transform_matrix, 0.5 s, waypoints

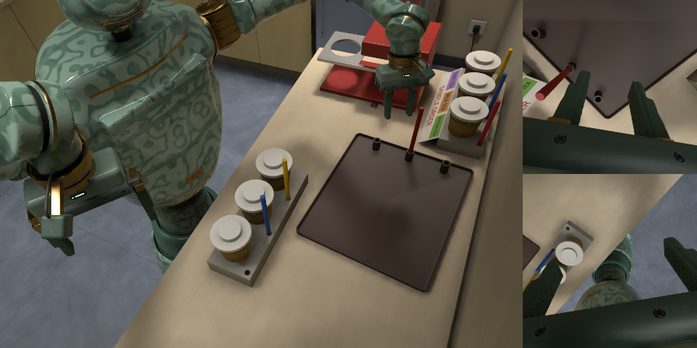R 393 -277 471, 0 0 -100, -39 -92 0, 110. L 492 404 238, 15 -14 -98, -68 -73 0, 42. Base. Camera 794 -328 936, -49 42 -77, 74 66 -11
right matrix: 0.920 -0.392 -0.003 0.393 -0.392 -0.920 -0.003 -0.277 -0.002 0.004 -1.000 0.471; gripper: 0.110
left matrix: 0.717 -0.681 0.149 0.492 -0.666 -0.732 -0.143 0.404 0.206 0.003 -0.979 0.238; gripper: 0.042
base: 0.000 0.000 0.000

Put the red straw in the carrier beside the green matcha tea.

right matrix: 0.920 -0.392 -0.004 0.393 -0.392 -0.920 -0.003 -0.277 -0.002 0.004 -1.000 0.471
left matrix: 0.706 -0.695 0.134 0.516 -0.683 -0.719 -0.130 0.485 0.187 0.000 -0.982 0.232
